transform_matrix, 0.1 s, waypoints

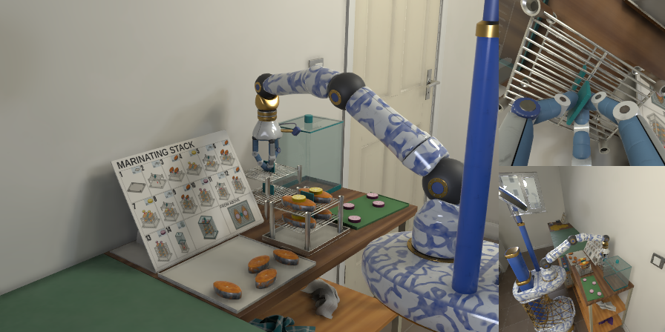R 665 -70 142, 0 0 -100, 0 100 0, 0, tips 0 -13 145, 5 2 145, -5 2 146. Base. Camera -463 1278 704, 63 -71 -30, -75 -66 -1
matrix: -1.000 -0.004 0.001 0.665 -0.004 1.000 -0.004 -0.070 -0.001 -0.004 -1.000 0.142; gripper: 0.000; thumb: 0.000 -0.013 0.145; index: 0.005 0.002 0.145; middle: -0.005 0.002 0.146
base: 0.000 0.000 0.000

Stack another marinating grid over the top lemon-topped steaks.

matrix: -1.000 -0.005 -0.007 0.632 -0.005 1.000 0.000 -0.074 0.007 0.000 -1.000 0.190; gripper: 0.017; thumb: 0.000 0.006 0.134; index: -0.018 -0.011 0.126; middle: 0.020 -0.011 0.125
